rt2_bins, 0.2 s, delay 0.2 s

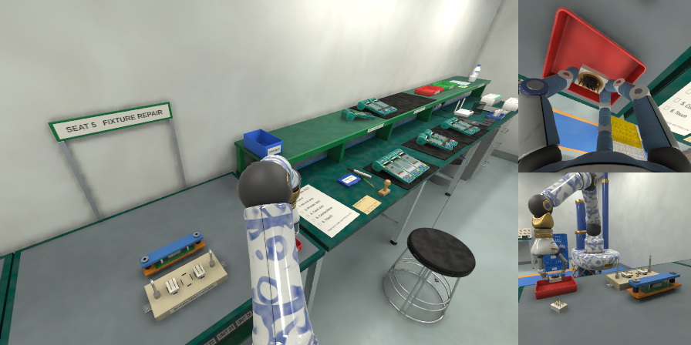R 446 -329 54, 0 0 -100, 3 -100 0, 27, tips 0 -49 146, 7 4 146, -6 4 146. Base. Camera 12 99 723, 68 -49 -54, -58 -81 0

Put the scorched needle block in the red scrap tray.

0 128 128 121 128 128 128 233 128 128 128 128 128 128 128 128 128 128 128 128
